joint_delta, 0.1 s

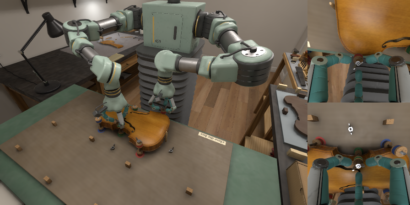R joints 89 14 -104 87 -117 90 -9, 511 -24 917, 0 0 -100, -56 -83 0, 37, tips 0 -27 132, 23 13 132, -23 14 133. L joints 86 32 -104 132 -132 97 21, 343 111 919, 0 0 -100, 62 -78 0, 38, tips 0 27 132, 23 -13 133, -23 -14 133. Torso joints 412. Base. Camera 850 332 1392, -69 -37 -62, -47 88 0

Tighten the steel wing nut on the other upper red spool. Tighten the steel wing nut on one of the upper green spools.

R527492457499548455116500t500500501i500500500m500500500 L438509575499451587845501t500500500i500500500m499499499 B500500500
